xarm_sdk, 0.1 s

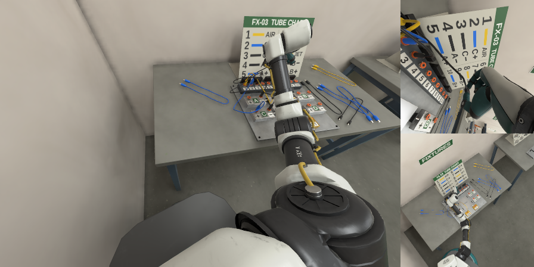R 507 -714 178, -20 -72 -66, 96 -27 0, 2, tips 18 35 106, 19 58 108, 6 45 63, -10 43 56, -22 42 51. Base. Head -27 48. Camera 142 -41 486, 46 -30 -84, -45 -89 7
arm.set_servo_cartesian([507.2, -714.2, 178.1, 179.9, 48.8, 74.1])
arm.set_gripper_position(19)
arm.move_thumb(17.8, 34.6, 106.2)
arm.move_index(18.6, 58.2, 107.6)
arm.move_middle(6.2, 45.3, 62.5)
arm.move_ring(-10.0, 42.7, 55.9)
arm.move_little(-21.8, 41.7, 50.9)
base.move(0.0, 0.0, 0.0)
head.move(-26.9, 48.0)

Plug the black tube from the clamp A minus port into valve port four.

arm.set_servo_cartesian([510.4, -699.9, 175.6, 179.7, 36.7, 69.0])
arm.set_gripper_position(0)
arm.move_thumb(18.7, 40.6, 103.2)
arm.move_index(19.7, 51.9, 103.9)
arm.move_middle(6.2, 44.6, 62.5)
arm.move_ring(-10.1, 43.0, 55.7)
arm.move_little(-21.3, 41.1, 50.9)
